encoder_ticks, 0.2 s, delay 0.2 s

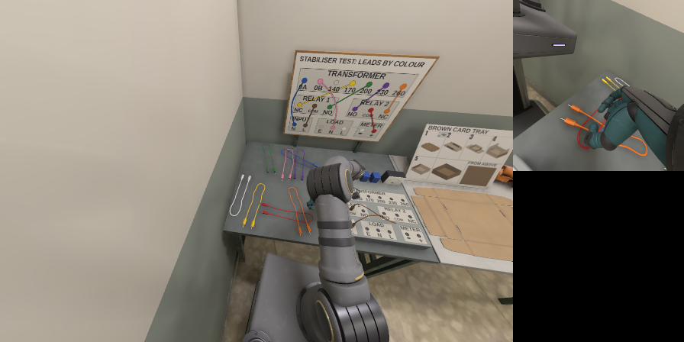R joints -25 58 -45 89 57 95 -136, 405 19 103, -36 -9 -93, -24 97 0, 13, tips 14 22 90, 14 57 91, 5 37 62. Torso joints 596. Base. Camera 14 179 764, 62 17 -77, 26 -97 0
1769,2703,1532,3065,2694,3131,500,13,14,22,90,14,57,91,5,37,62,596,0,0,2048

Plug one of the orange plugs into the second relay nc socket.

1769,2835,1586,2949,2652,3145,500,13,14,22,90,14,57,91,5,37,62,597,0,0,2048
